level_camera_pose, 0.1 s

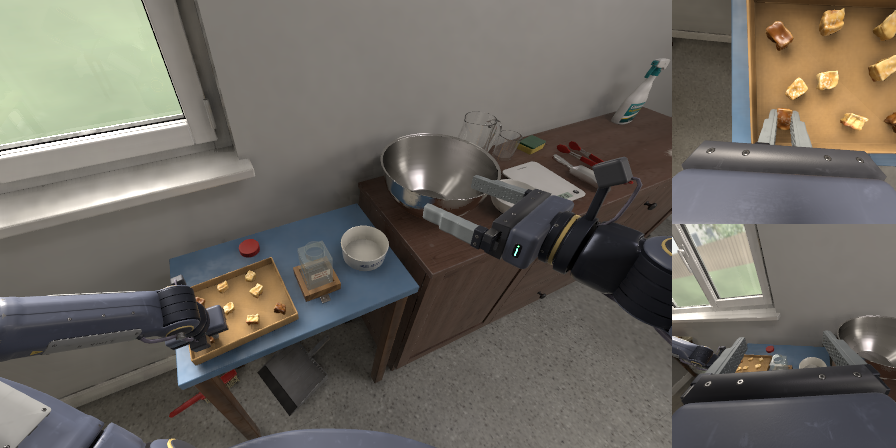R 174 280 333, -64 16 75, 76 8 64, 110. L -296 685 318, -11 96 25, 92 0 40, 18. Base. Camera 707, 0 71 71, 100 0 0
R544570333436516575576508564110 L426671329489596525592500540018 B500500500

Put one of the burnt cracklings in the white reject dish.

L426667330489596525592500540010
